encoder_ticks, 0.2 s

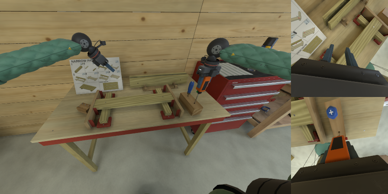R joints 106 78 -95 122 -80 99 40, 594 -442 223, -4 0 -100, 8 -100 0, 42. L joints 94 48 -82 106 -84 66 -2, 811 118 274, 28 -48 -83, -87 -50 0, 37. Torso joints 600. Base. Head -9 39. Camera 146 -15 549, 76 -12 -64, -16 -99 0
3259,2933,964,3440,1135,3171,2508,42,3117,2597,1120,3257,1097,2798,2029,37,600,0,0,2048,1946,2492

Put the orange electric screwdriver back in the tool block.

3241,2937,960,3447,1119,3154,2507,32,3117,2597,1120,3257,1097,2797,2029,37,600,0,0,2048,1947,2492
